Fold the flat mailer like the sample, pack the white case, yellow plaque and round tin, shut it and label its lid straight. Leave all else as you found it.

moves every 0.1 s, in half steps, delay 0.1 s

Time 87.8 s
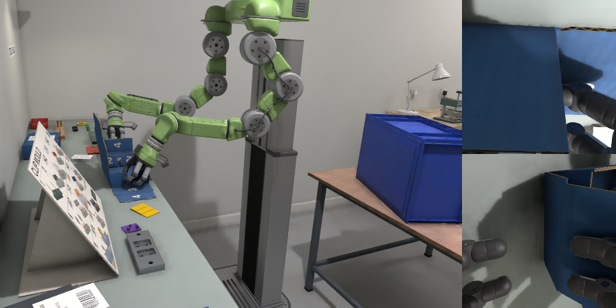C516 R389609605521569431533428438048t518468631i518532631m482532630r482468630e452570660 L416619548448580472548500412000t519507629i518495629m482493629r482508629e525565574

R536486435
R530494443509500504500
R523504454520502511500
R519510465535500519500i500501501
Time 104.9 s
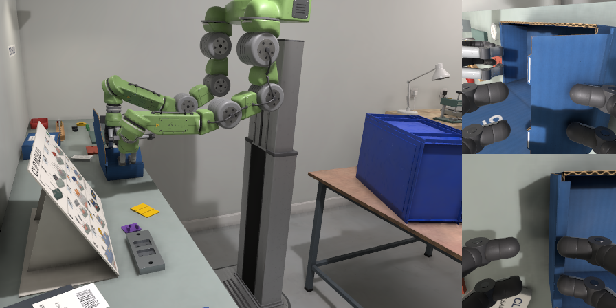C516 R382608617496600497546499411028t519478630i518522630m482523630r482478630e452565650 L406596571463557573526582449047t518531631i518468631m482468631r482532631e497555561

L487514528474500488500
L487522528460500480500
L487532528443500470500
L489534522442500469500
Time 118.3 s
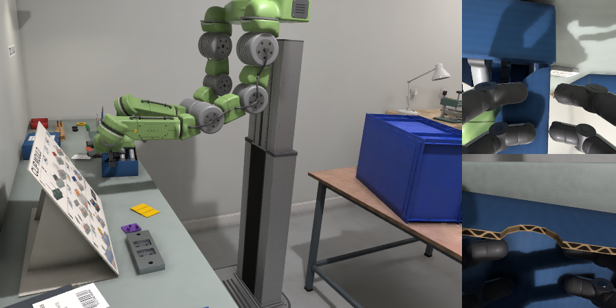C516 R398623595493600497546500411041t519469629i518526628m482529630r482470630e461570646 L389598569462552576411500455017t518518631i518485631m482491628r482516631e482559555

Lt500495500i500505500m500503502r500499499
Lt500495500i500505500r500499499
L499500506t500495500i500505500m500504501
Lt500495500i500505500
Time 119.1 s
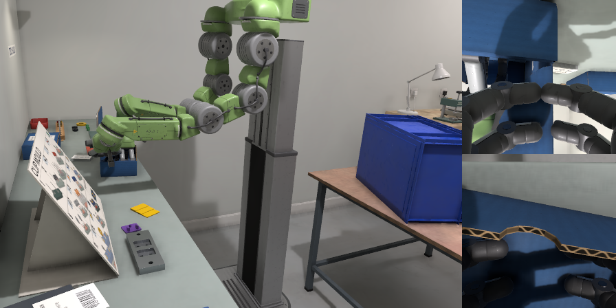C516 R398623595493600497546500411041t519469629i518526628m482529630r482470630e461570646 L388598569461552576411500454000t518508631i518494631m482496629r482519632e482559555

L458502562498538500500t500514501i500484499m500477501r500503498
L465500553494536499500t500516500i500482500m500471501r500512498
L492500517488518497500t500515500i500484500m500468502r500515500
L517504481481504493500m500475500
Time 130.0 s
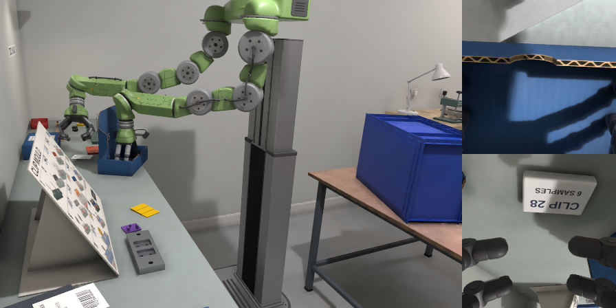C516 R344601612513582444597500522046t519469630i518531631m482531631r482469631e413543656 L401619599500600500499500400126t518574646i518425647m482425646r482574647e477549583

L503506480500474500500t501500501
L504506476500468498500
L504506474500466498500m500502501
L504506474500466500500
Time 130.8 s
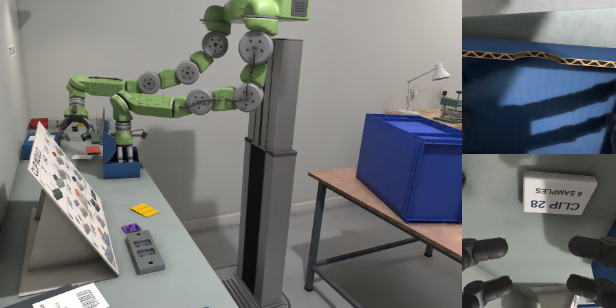C516 R344601612513582444597500522046t519469630i518531631m482531631r482469631e413544656 L400619591500600500539500408126t518574647i518426646m482425646r482574647e476548580

L504506491500488500500
hold
L507506498500500500500t501499500
hold
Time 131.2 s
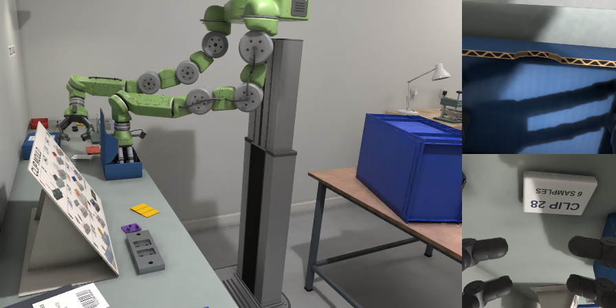C516 R344601612513582444597500522046t519469630i518531631m482531631r482469631e413544656 L400619590500600500545500411126t518574647i518426646m482426647r482574647e477548580

hold
R514498493 L506510499m500502500
R524500487500498500500 L506516499t500499500
R529500482498496500500 L507518498
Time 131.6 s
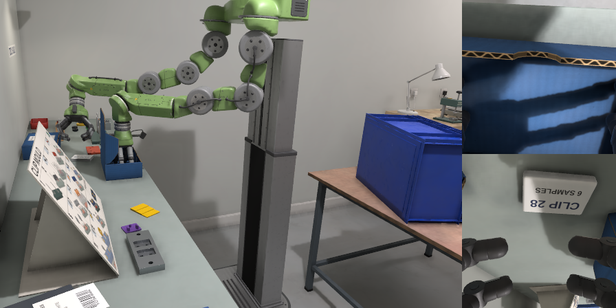C516 R346601612513582444597500522046t519469630i518531631m482531631r482469631e415546656 L400619590499600500544500410126t519575646i518426646m482426646r482575646e477548580

R528500484 L507522498t500498501i500501501m500502501r500499500
R534502496496496499500 Lt500497501
R541504508496494499500
R544502513494494499500 Lr500498501
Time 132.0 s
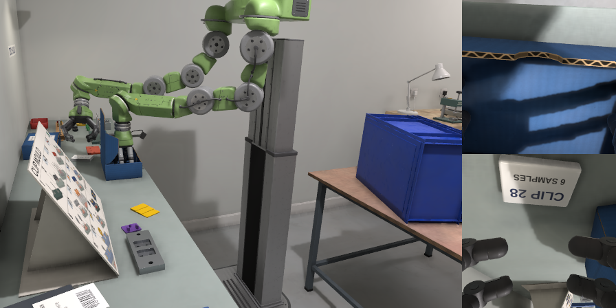C516 R353601610514581443597500525046t519469630i518531631m482531631r482469631e421551656 L400620590499600500544501410126t519576646i518426647m482426646r482575646e476548580

R548500514495492497500 Lt499496502
R547500511497490497500
R545498509498490500500 Lr500497501
R542498504498490500500 Lt499495502m500501501
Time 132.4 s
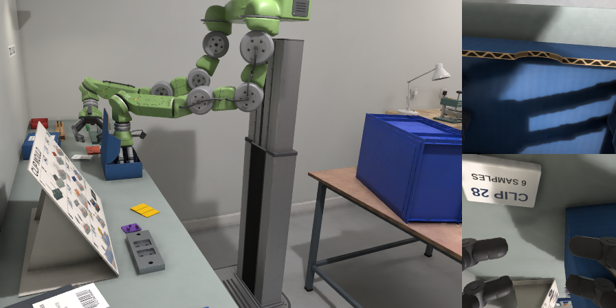C516 R362602613518579441595501530046t519469630i518531631m482529630r482469631e428556658 L400620590499600500544501410126t519576646i518426647m482426647r482575646e476548580

R539498499499490498500m500503500
R524500495499492498500m500504501
R509500496 Lt499494502
Rm500504501 Lr500497502
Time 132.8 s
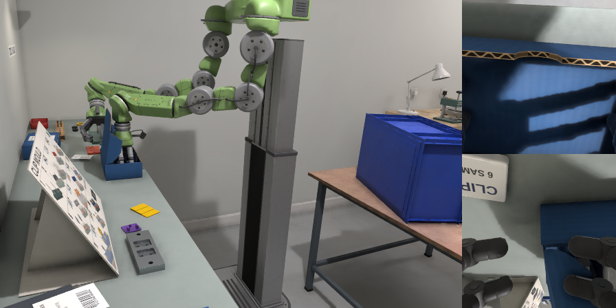C516 R369601613522578442593500536046t519469630i518531631m482529630r482469631e431557658 L400620590499600500544500410126t519575646i518426647m482426647r482575646e476548580

hold
R502500499498500500500t500502500i500497500m500499500r500503500
R516498492492494498500t500504500i500495500m500496500r500505500 L506522499500500498500
R531494483487490495500t500506500i500495500m500495500r500505500 Lt499494502r500496501
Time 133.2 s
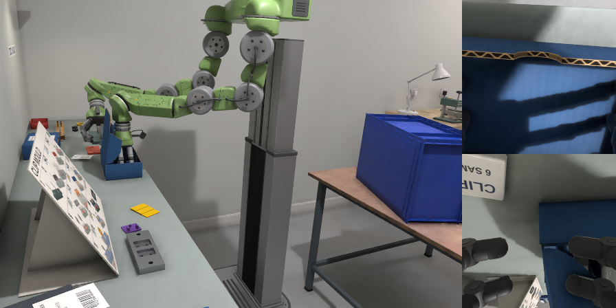C516 R369601613523577441593500537044t519470630i518530631m482529630r482470631e431557658 L400620590499600500544500410126t518575646i518426647m482426647r482575647e476548580

R535492473481492491500t500505500i500495500m500495500r500505500
R529490466480498491500t500504500i500495500m500496501r500505500
R520492462478500490500i500495500m500496501r500505500 Lt500493503
R512492458478500490500t500502500i500495500m500496501r500505500 Lm500502500r500496502
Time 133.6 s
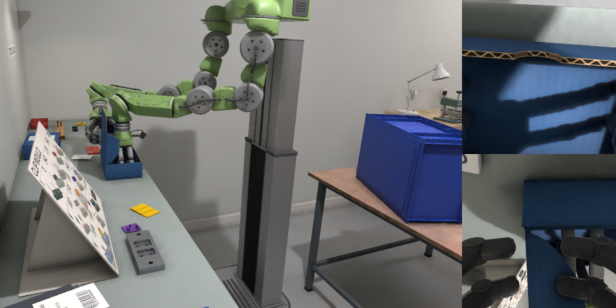C516 R376599607530567432591500541032t519476630i518524631m482522630r482476631e434558658 L400620590500600500544500410126t518575646i518426647m482426647r482575646e476548580

R505492460480500491500t500503500i500495500m500501501r500505500
R503494464481500491500t500503501i500495500r500499500
R499496469485500494500t500504500i500495500r500498500 Lr500495502
R497498477491500496500t500504500i500495500 Lt499492503
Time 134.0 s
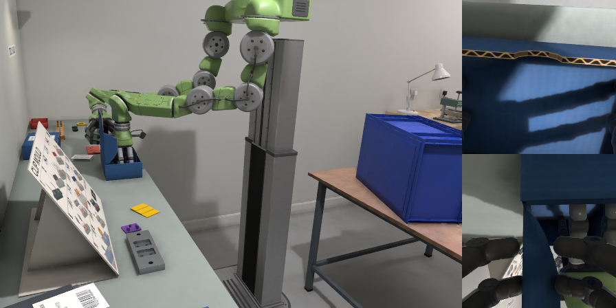C516 R377598600534556424591500541024t519478631i518518631m482522630r482480631e432558657 L400620590500600500544500410126t518575646i518426647m482426646r482575646e476548580

R497498485t500504500i500495500
R498500491498502500500t500504500i500499500 Lm500502501
R499500494t500503500
Rt500503500i500501500 Li500502500
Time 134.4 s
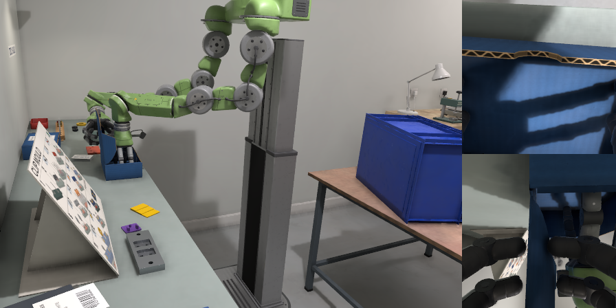C516 R377597597535551422591500541015t519484631i518515631m482522631r482478631e431558657 L400620590500600500544500410126t518574647i518426647m482426646r482574647e476548580

R500500498t500503500 Lt500492502
Lm500502502
Rt500502500 Li500503501m500503502
Rt500501498i500493497m500494498r500506498
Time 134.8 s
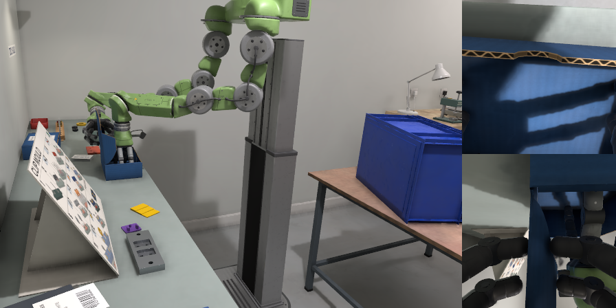C516 R377597596535552422591500541014t519487631i518516631m482522631r482478631e431558657 L400620590500600500544500410126t518574646i518425646m482425646r482574647e476548580

Rt500507494i500483490m500484492r500517492 L506522499
Rt500513490i500475483m500476485r500524485 Li500503502
R498500500t500514490i500478485m500479487r500521487
R494502501t500512492i500483489m500486492r500514492
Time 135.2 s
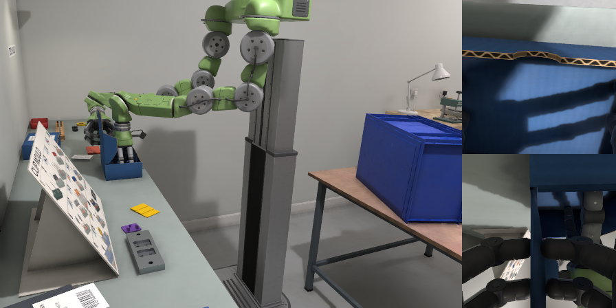C516 R377597596535551422591500541003t519489628i518508627m482511625r482489626e431558656 L400620590500600500544500410126t518574646i518425646m482425647r482574647e476548580

hold
Lm500504501
Rt499511492i500483489r500515491
Lt500493503i500504501
Rt500508495i500488493m500490494r500511494
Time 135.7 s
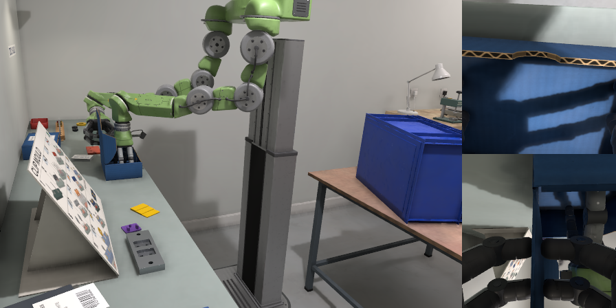C516 R377597596535551422591500541002t518490629i518509628m482510626r482488627e430558656 L400620590500600500544500410126t518574646i518425646m482425646r482574647e476548580

R497502503t501502498i500496498m500497498r500503498 Li500504502m500505502
R498502508502500500500t501499500i500501500m500501500r500499500 Li500504502
R497504520507500504500t500498500
R496506532513500505500t500498500i500502500m500502500r500498500 Li500505502
R494506542519500507500t500498500i500503500m500502500r500497500
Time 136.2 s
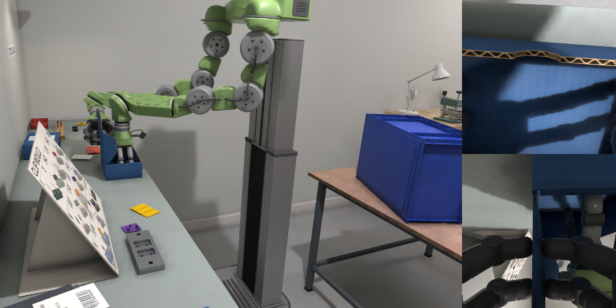C516 R376598599534555423591501541005t519488629i518510628m482512626r482487627e431558657 L400620590500600500544500410126t519574647i518425646m482426646r482574647e476548580

R492508550524500510500t500493500i500508501m500507501r500493501
R484508556528500513500t500485501i500514502m500515503r500484502 Lt499492503
R482506559532504514500t499482502i500519502m500523506r500477506
R487498565538520513500t499484507i500520510m500522514r500477514
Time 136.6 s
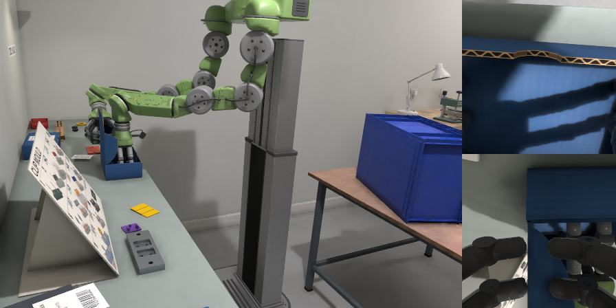C516 R373600610529570434592500540027t519477630i518520629m482522629r482476629e432557659 L400619590500600500544500410126t518574647i518426647m482426646r482574647e476548580

R495492565538534511500t499486513i500520516m500515515r500482516
R500494541525526508500t500484514i500520515m500515512r500485512
Rt500483509i500517508m500517506r500486505
Rt500483504i500517503m500519503r500484502 Lt500492502
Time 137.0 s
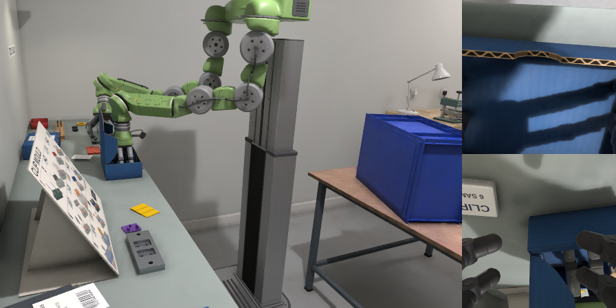C516 R372599621512584447597501524074t518456645i518546646m482546645r482451646e439559660 L400619590500600500544500410126t518574647i518426647m482426646r482574647e475548580

Rt500482500i500517500m500518500r500483500
Rt500487500m500510500r500490500
R500500500r500497500
Rt500497500 Lm500505502
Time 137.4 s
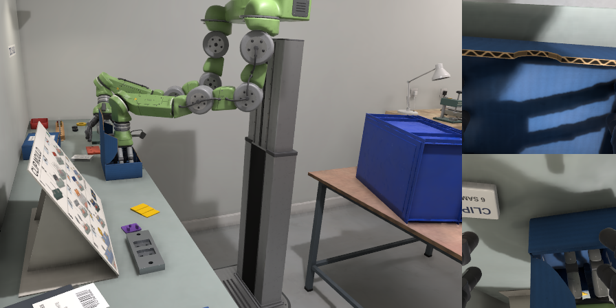C516 R372599621513584447597500524112t518436647i518564647m482565647r482434647e439559660 L400620590500600500544500410126t518574646i518426647m482426646r482574647e476548580

Ri500501500 Li500505502
R502500500502502500500 L506520499t500492502i500506501m500506501r500495501
R508498510508518500500t500497500i500504500m500503500r500497500 L506504499t500490501i500509500m500509500r500491500
R517498523516534500500 L509486498t500487500i500513500m500513500r500487500
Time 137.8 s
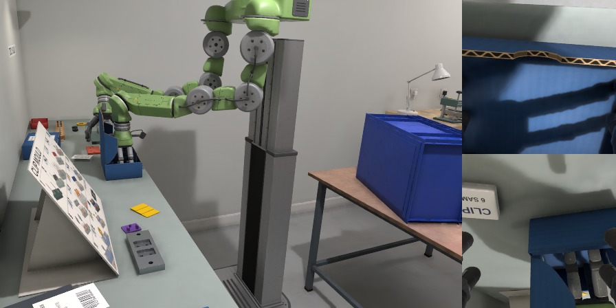C516 R372599622512585448597500522116t518434647i518566646m482566647r482434647e441560661 L400619590500600500544500410126t518574646i518426646m482427646r482574646e476548580

R524496526521542499500 L510460500500502500500t500488500i500513500m500513500r500487500
R527494525521544499500m500501500r500499500 L512438501500504502500t500493500i500512500m500512500r500489500
R530492522521544499500e544514496 L517432496500506502500t500495500i500512500m500512500r500488500
R531494516521542497500e538512495 L526438488500508500500t500496500i500512500m500512500r500488500
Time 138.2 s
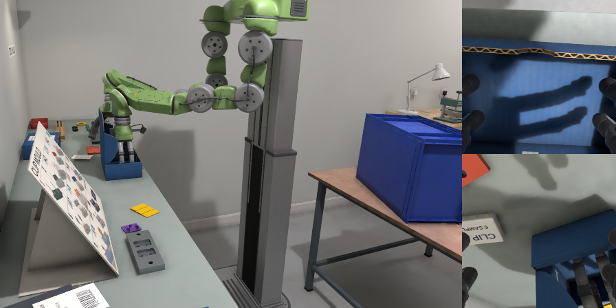C516 R375599627498591459600499491122t518431647i518569646m482569646r482431647e452563661 L401611590500600500542500409100t518559647i518443647m482443646r482558647e479544580

R534494502522542495500 L530446478500508500500t500495500i500512499m500512499r500488500e525492490
R537494490522542493500e518500492 L534454469500510502500t500493500i500512493m500512493r500488494e534496488
R542494481521542491500e510504492 L541466458500514502500t500491500i500512488m500513488r500488489e541504483
R545492476521542491500 L544472453501518502500t500491499i500512486m500512486r500487485e545516482
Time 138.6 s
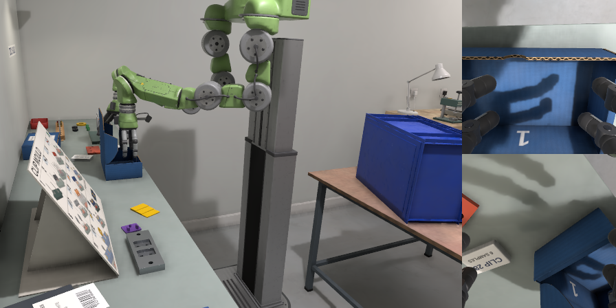C516 R382598628491597476592499461122t518431647i518569646m482569646r482431647e459564658 L408599585498600500536500407076t518552647i518459643m482460643r482541644e487543577

R549494469520542493500 L544480447503522505500t500490495i500504493m500504493r500496493e544526480
R548492464518542492500 L541486442504526507500t500491491i500504495m500503495r500497494e542530479
R543494457514540491500e507488489 L535494439508534508500t500490488r500498497e536530478
R539496450510538492500 L528500435512542509500t500491491i500501499m500501499r500499499
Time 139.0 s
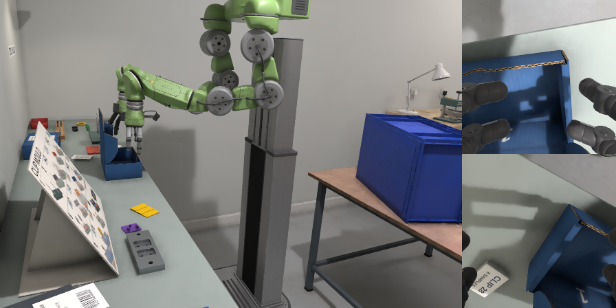C516 R392596622492599493575501434122t518431647i518569646m482569646r482431647e463562655 L416596574493600503519505402055t518539640i518468632m482468632r482532632e497549573

R532498442506536493500 L523504431512544509500t500488498i500511496m500512496r500488496
R528500437501532494500 L518504432512544509500t500503502i500500499m500501500r500499500
R521508437499528496500 L515506436512544511500t500501498i500498500m500498500r500502500
R515518438499524496500 L511504439511546513500
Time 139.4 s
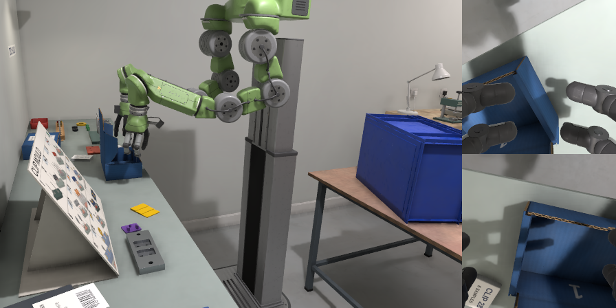C516 R398597610495600498557501418122t518431647i518569646m482569646r482431647e462558650 L420596560489598516486514402043t518532636i518473629m482474630r482527630e500553568

R512526441501520496500 L499506446510544517500t500498496
R507532446501518496500 L484508455509542521500t500499497r500501500
R501542455499514496500e487492478 L472508462509540523500
R496552464499508496500 L462508468508540527500
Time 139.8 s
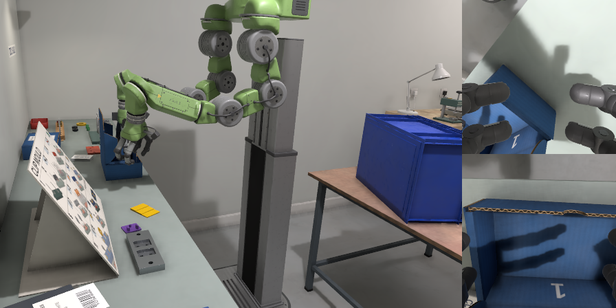C516 R400603598498600500544501410122t518431647i518569646m482569646r482431647e459557645 L418598549483594528454518413046t518531631i518469630m482469630r482531631e497555562

R497552477500504498500 L455508473508540529500
R497548485 L452510478507538530500
R498542493498502500500 L448510483507536530500
R498538500 L449508490508536529500
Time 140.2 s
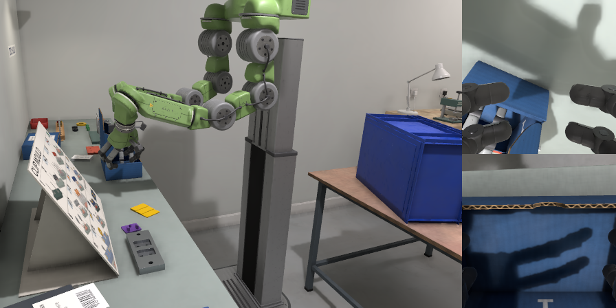C516 R399614592500600501541501409122t518431647i518569646m482569646r482431647e457559642 L408600544475588540428511431046t518531630i518469630m482469630r482531631e490557555

R500530502 L454506503508532525500
R501524502 L463506516507526520500
R501522502 L472504530507518514500
R503524505 L478502540506514510500
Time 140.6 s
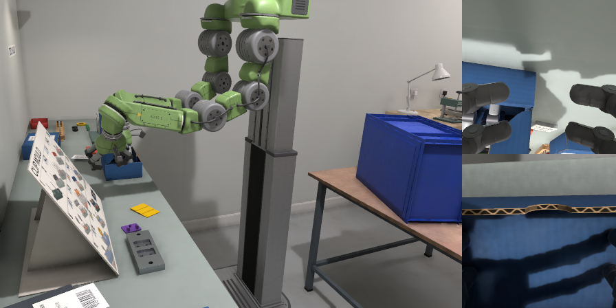C516 R399619592500600500541500409122t519431647i518569646m482569646r482430647e457561643 L399601545471581551414501449046t518531630i518469630m482469630r482531631e484556551

R503526505 L481502543505510505500
Rr500501500 L487504538504504501500
L490502524504502501500
Ri500499501
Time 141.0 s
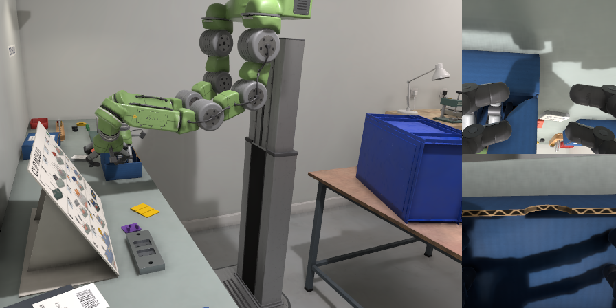C516 R399619592500600500541500409123t519431646i518569646m482569646r482430646e457561642 L396601553472578556411500454046t518531630i518469630m482469630r482531631e482556553

hold
Rm500499501r500502501
hold
Rt499501501
Ri500499501 L496500501
L492502500
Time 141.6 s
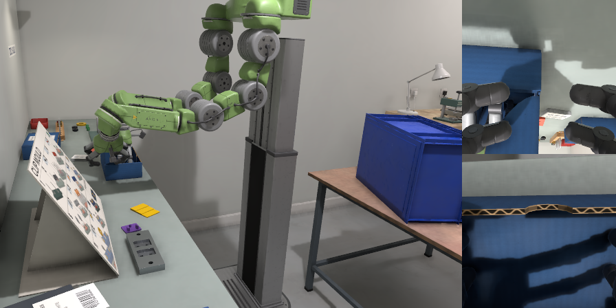C516 R399619592500600500541500409122t519431646i518569646m482569647r482430646e457561642 L396601554471577556411500455046t518531630i518469630m482469630r482531631e482556553

L492502500
hold
Rr500502501
Rr500503501
L498500501t500496500i500502500m500502500r500498500
Rt499502500m500498500 L499498514505504503500t500493500i500505500m500505500r500495500
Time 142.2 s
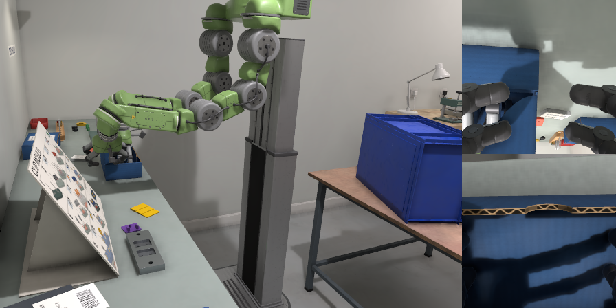C516 R399619592500600500541500409122t519431647i518569647m482569647r482430647e457561642 L395602554471577557411500455046t518531630i518469630m482469630r482531631e481556553

L499496529513510505500
L495494538519508509500i500505500m500505500r500495500
Ri500498501 L491492539520504509500t500498500i500505500m500505500r500495500
L484492539522502510500i500505500r500495500
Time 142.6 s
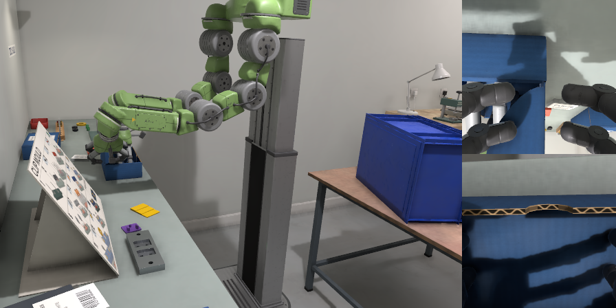C516 R399619592500600500541500409122t518431646i518570647m482569646r482431646e457561642 L395600560471570565409500459034t518524630i518474630m482475630r482526631e482557553

L479490538522500510500t500498500i500505500m500504500r500495500
Rt499502501 L476492533520500509500t500498500i500505500m500501501r500495500
Rm500499501r500504501 L475494527519500507500t500497500i500505500m500499501r500495500
L478498522515498506500t500497500i500505500r500495500
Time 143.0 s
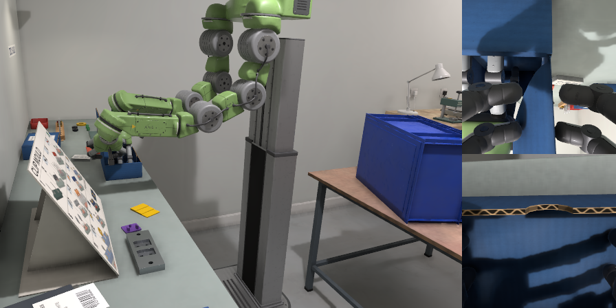C516 R399619592500600499541500409122t518431646i518569647m482569646r482430646e457561642 L391598567467557575408500460026t518522630i518480630m482478630r482520631e480558553

L482500514509498504500t500496500i500505500r500495500
Rt499502501 L487500509505500503500t500496500i500505500r500495500
Ri500497500 L490500506t500496500i500500501r500495500
Lt500497500i500499500r500495500
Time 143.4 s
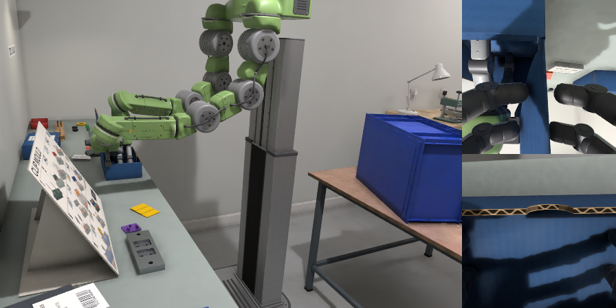C516 R399619592500600500541500409122t518431646i518570647m482569647r482431646e457561642 L388597570465552578409500460018t518518630i518484630m482476631r482515631e479558553

Ri500497501 Lt500497500r500501500
L498502501t500497500r500502500
Lt500497500
Ri500497501 Lt500497500
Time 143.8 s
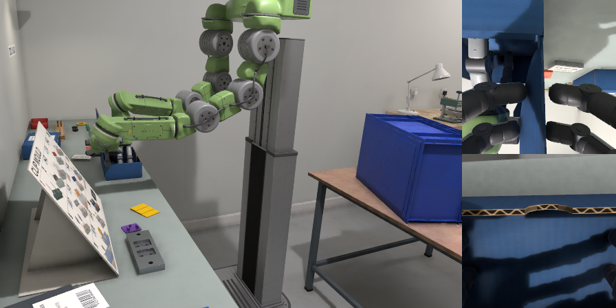C516 R399619592500600499540500409122t518431646i518569646m482569647r482431646e457561642 L388597570465551578409500460015t518514631i518483631m482476631r482513631e479558553

Lt500497500
Rt500502502r500504502 Lt500497500
hold
Lt500502500m500501500r500499500
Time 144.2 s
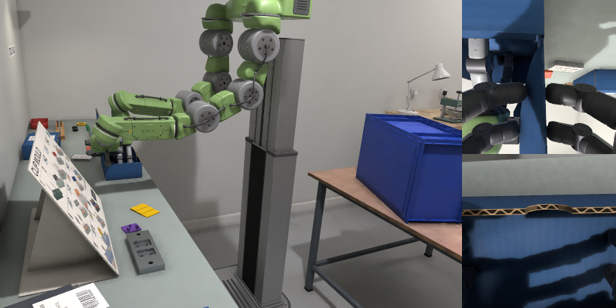C516 R399619592500600500541500409122t518431647i518569646m482569647r482431647e457561642 L388597570465551578409500460012t518510631i518483631m482476631r482514631e479558553

Lt500496496i500512494m500512495r500488494
Rt499502500r500503501 Lt500489491i500521487m500522488r500479486
Lt500485489i500525483m500525484r500476482
Lt500489493i500519488m500517490r500482488
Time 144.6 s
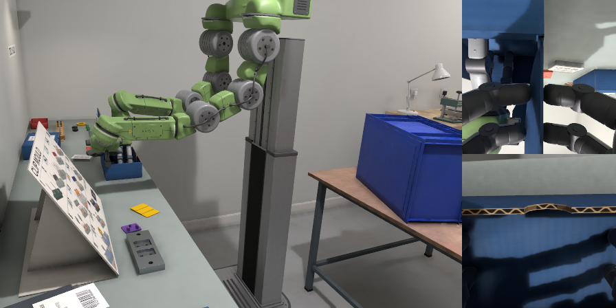C516 R399619592499600500541500409122t519431647i518569646m482569647r482431647e457561642 L388598571465551578409500460003t518507628i518488628m482486627r482507627e478558553

hold
hold
Rt499503500r500503500 Lm500517489r500482487
Li500519487
Ri500497502
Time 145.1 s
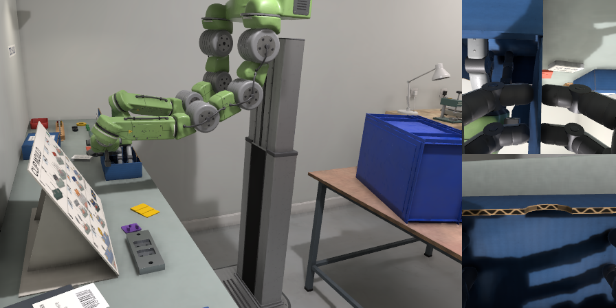C516 R399619592499600499541500409122t518431646i518569646m482569647r482431647e457561642 L388597570465551578408500460002t518507628i518488628m482486627r482507628e478558553

Li500519488r500483488
Rr500502501 L500500500t500495497i500510495m500509495r500491495
R505526503 L502500499t500501500i500501500m500501500r500499500
Rt499503501 L506502493497498497500i500499500m500499500r500501500
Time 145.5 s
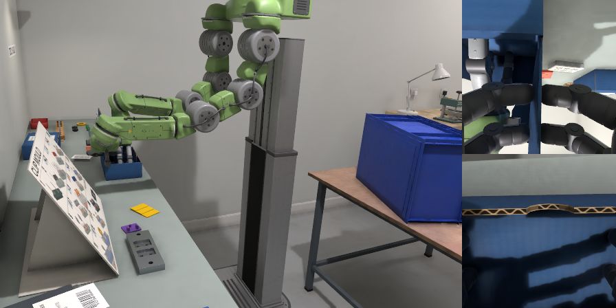C516 R398619592500600499541500409122t518431646i518570647m482569647r482432646e457561642 L388597570465551578408500460002t518507628i518489629m482486628r482507628e479558553

Ri500496501m500498500 L514504485491498496500t500502500i500498500m500498500r500502500
Rt500503502r500502502 L523506473485500492500t500502500i500497500m500497500r500502500
L530508462480500491500t500503499i500496500m500497499r500503499
Rt500503502 L532510452474500488500t500511500i500490501m500490501r500513500
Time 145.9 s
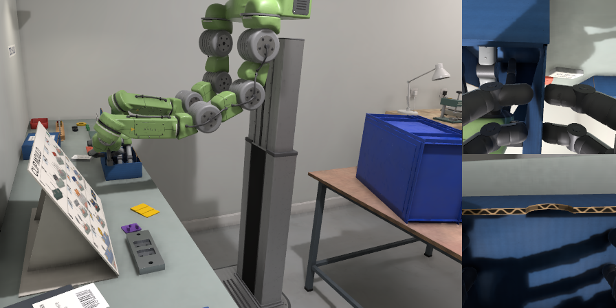C516 R399619592500600499541500409122t518431646i518569647m482569646r482431647e457561642 L391598566467559574409500459009t518511630i518486629m482482629r482510629e481558553

L529510447470500487500t500519501i500485501m500482503r500520500
L528502443469500484500t500520503i500481506m500479512r500527502
L531490440467500484500t500516508i500482511m500482516r500520509
Rm500500501 L524488452474500488500t500509508i500489508m500491511r500510509
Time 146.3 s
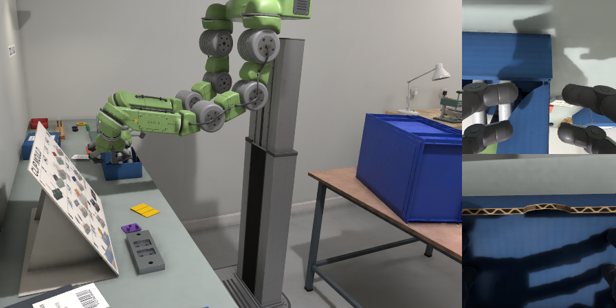C516 R399619592500600500541500409122t518430647i518569647m482568646r482431647e457561642 L399599554473576559409500459045t518531631i518470633m482463636r482533631e483556553

Rt500504501 L510494478m500500503
L501500496497502497500t500501501m500504497
Rt500504500 Lm500505495
Rr500501500 Lr500499500
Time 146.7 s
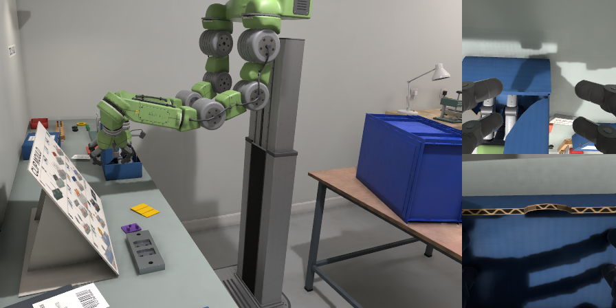C516 R399619592499600499541500409122t518431647i518569647m482569647r482431647e457561642 L401598549477582553409500459059t518537638i518462639m482460642r482539639e483555552

R505514505t500507500i500493501m500495500r500505500 L503484495498498500500t500501501m500501498
R505496505t500511500i500488500m500489499r500511499 L512458482495494497500t500501501
R504464507500500500500t500512500r500512500 L531452464488488491500
R503426513499500506500t500509500i500488500m500488500r500512500 L555466443483484486500
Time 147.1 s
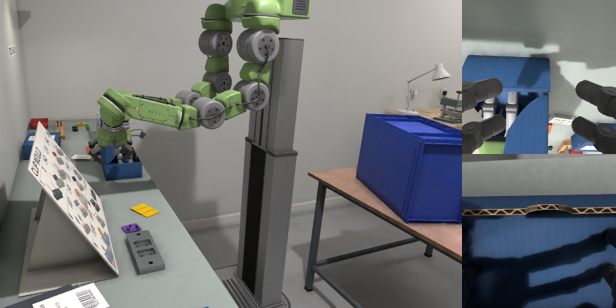C516 R399618592500600500541500409106t518439647i518561647m482562647r482438647e458560643 L403593546477584550410501456060t518538639i518462639m482462639r482538639e485553553

R507408532496500507500t500505500i500488500m500488500r500512500 L572482431479480483500
R512410561497500505500t500504500i500488500m500487500r500512500 L575492428478478482500
R507424584500502502500t500505500i500488496m500488496r500512496 L571498427476478482500
R493442599502504500500t500506500i500490493m500491495r500509495 L570502424476478480500
